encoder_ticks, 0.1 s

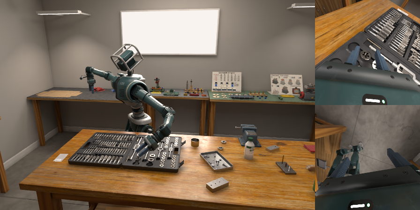R joints 136 88 -111 126 107 -109 41, 301 -368 241, 0 1 -100, 0 -100 -1, 110. L joints -50 48 66 74 -65 64 -71, 245 702 70, 83 -9 -55, -10 -99 1, 45. Torso joints 453. Base. Camera 708 1869 756, -43 -85 -29, -89 45 -1
3600,3050,785,3484,3267,806,2512,110,1481,2590,2799,2888,1311,2781,1238,45,453,0,0,2048

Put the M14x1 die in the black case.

3600,3051,785,3484,3267,806,2512,110,1475,2586,2804,2897,1309,2776,1247,48,453,0,0,2048
